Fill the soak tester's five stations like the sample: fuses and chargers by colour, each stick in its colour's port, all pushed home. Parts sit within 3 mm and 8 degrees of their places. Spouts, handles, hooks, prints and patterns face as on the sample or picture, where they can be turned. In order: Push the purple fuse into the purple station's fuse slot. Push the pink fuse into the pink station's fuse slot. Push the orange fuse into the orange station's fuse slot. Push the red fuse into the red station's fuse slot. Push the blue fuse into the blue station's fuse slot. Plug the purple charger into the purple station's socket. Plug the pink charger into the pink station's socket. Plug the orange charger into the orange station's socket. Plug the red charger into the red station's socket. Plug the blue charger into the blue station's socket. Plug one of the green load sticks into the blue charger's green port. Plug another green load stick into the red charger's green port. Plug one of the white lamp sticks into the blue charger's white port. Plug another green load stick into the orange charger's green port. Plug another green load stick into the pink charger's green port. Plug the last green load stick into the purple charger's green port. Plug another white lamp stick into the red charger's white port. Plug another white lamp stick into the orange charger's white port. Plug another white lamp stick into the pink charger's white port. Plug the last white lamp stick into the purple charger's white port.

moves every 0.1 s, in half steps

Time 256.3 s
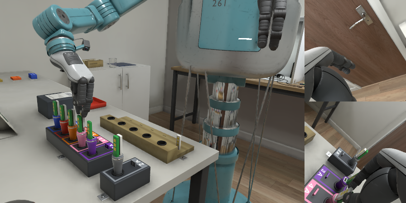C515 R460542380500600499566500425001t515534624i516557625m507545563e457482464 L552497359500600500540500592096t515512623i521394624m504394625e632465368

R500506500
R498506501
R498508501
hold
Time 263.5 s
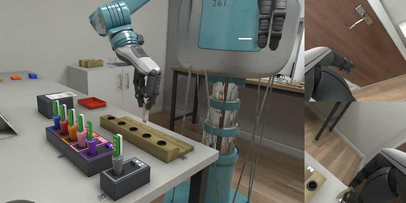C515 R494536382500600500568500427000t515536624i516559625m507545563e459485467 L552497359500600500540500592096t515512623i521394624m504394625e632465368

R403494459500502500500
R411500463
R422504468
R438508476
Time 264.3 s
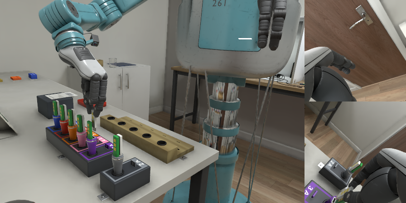C515 R469538371500600500568500426000t515536624i516559625m507545563e460481456 L552497359500600500540500592096t515512623i521394624m504394625e632465368

R497520500
hold
R500506500
hold
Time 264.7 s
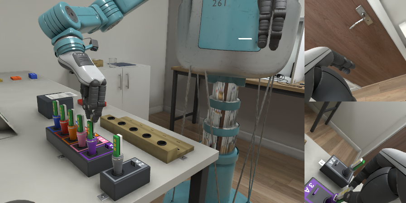C515 R468541371500600500567500426000t515536624i516559625m507545563e461482456 L552497359500600500540500592096t515512623i521394624m504394625e632465368

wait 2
R501502502
R500506500
R500508500
R500506500
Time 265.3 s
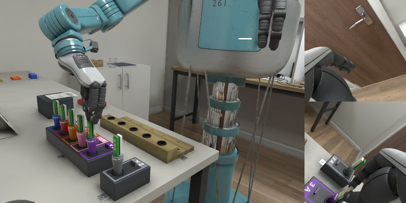C515 R468542371500600500568500426000t515537624i516559625m507545563e461482456 L552497359500600500540500592096t515512623i521394624m504394625e632465368

R500506500
R498508501
hold
hold
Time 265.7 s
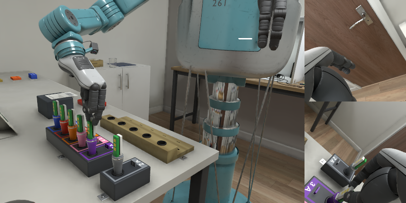C515 R468543371500600500567500426000t515537624i516559625m507545563e462483456 L552497359500600500540500592096t515512623i521394624m504394625e632465368

R500508503499504498500t502514495i502486495
R500512503498506497500t504521492i504479491
R500518503t503522491i504477490
R498522504
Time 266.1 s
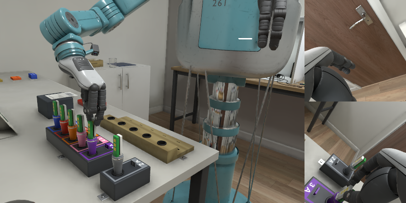C515 R468543371502600498565497424000t517537624i521558626m507545563e462484457 L552497359500600500540500592096t515512623i521394624m504394625e632465368

R496528505i499477489
R496534505
R496528505
hold
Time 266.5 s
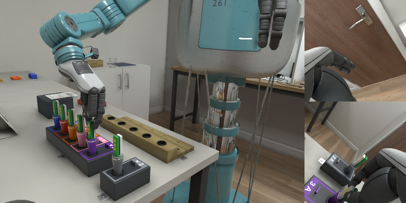C515 R468545371502600497565497424000t515537624i517558625m507545563e462484456 L552497359500600500540500592096t515512623i521394624m504394625e632465368

hold
R498514504t503517494i502483494
R501506502t501506498i501494498
R503504500t500499500i500501500
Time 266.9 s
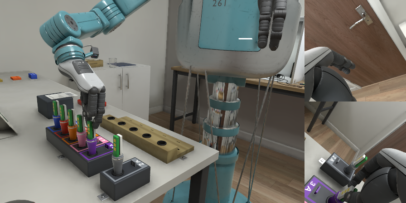C515 R468545371502600498565497424001t514536624i518559625m507545563e462484456 L552497359500600500540500592096t515512623i521394624m504394625e632465368

R503502500t500499500
R501500502t500499500i499502500
R500498500t500498500i499502500
R500488500t500496500i500504500
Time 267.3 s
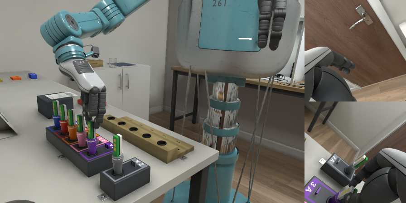C515 R468544371501600499565498424004t514534624i517561625m507545563e462484456 L552497359500600500540500592096t515512623i521394624m504394625e632465368

R500476500
R498458501t501497500i500501500m500499503
R500444503t501498500i499501500m500499506
R503426508500498500500t501498500e472472516
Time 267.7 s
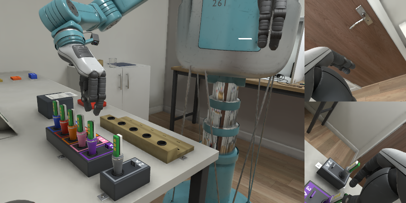C515 R468535372501600498566498425008t515530624i516564625m507544567e459482458 L552497359500600500540500592096t515512623i521394624m504394625e632465368

R509416516i499501500m499500506e468466521
R514414529501498502500m499500505
R519420543m500499503
R524440554503496500500i499500500m500500502
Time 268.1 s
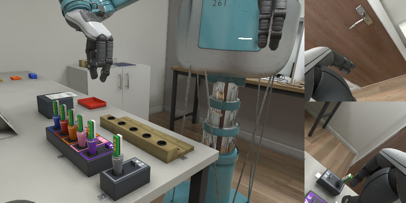C515 R472517379500600499567499425009t515529624i516565625m506543573e453475465 L552497359500600500540500592096t515512623i521394624m504394625e632465368

R526460560m500500502
R522478551502496499500
R517492537
R510498520
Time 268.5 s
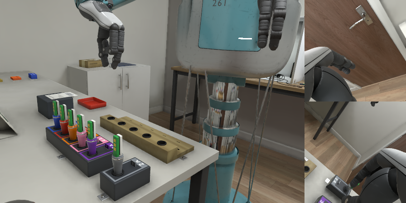C515 R476513388500600499568500427010t515529624i515565625m506543574e449473474 L552497359500600500540500592096t515512623i521394624m504394625e632465368

hold
hold
hold
hold
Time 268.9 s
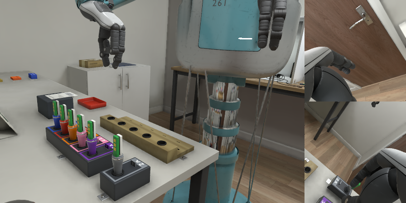C515 R476513389500600500568500427010t515529624i515565625m506543574e449473474 L552497359500600500540500592096t515512623i521394624m504394625e632465368

hold
hold
hold
hold
